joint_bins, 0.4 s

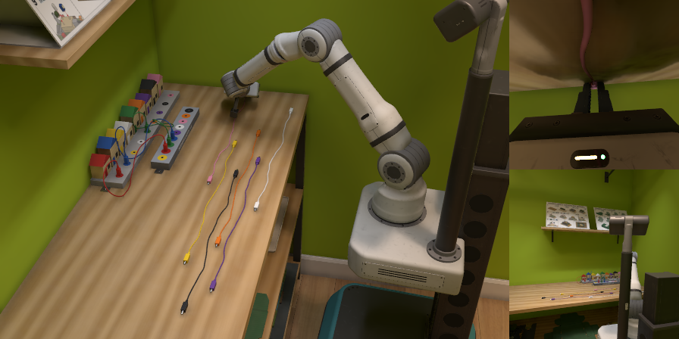R joints 21 39 93 -76 50 -61, 617 -392 15, 6 -82 -56, 100 7 0, 11. Torso joints 356. Base. Camera 44 1519 1080, 23 -79 -57, -96 -27 -1

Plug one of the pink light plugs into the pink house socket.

128 123 127 134 130 123 0 128 128 128 128
